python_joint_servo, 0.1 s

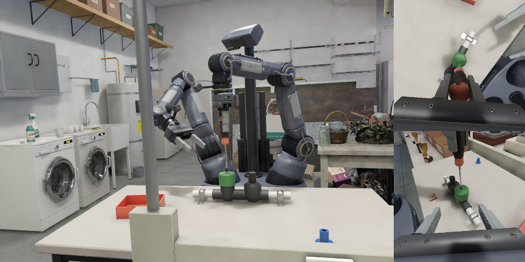R joints -6 -11 -27 123 39 62 73, 353 -196 188, 37 76 -53, 90 -44 0, 77. L joints -52 39 -13 58 -7 97 155, 424 -73 263, 1 0 -100, -92 -39 -1, 32. Torso joints 412. Base. Camera 1521 81 373, -97 -22 -10, -22 97 -5
right.servo_j([-0.101, -0.191, -0.464, 2.146, 0.689, 1.080, 1.277])
right.gripper.move(0.077)
left.servo_j([-0.915, 0.682, -0.222, 1.011, -0.127, 1.690, 2.700])
left.gripper.move(0.032)
torso.move(0.412)
base.move(0.000, 0.000, 0.000)

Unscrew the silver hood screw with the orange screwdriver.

right.servo_j([-0.101, -0.191, -0.464, 2.146, 0.689, 1.080, 1.278])
left.servo_j([-0.899, 0.682, -0.187, 0.994, -0.146, 1.708, 2.541])
left.gripper.move(0.024)
base.move(0.000, 0.000, -0.001)
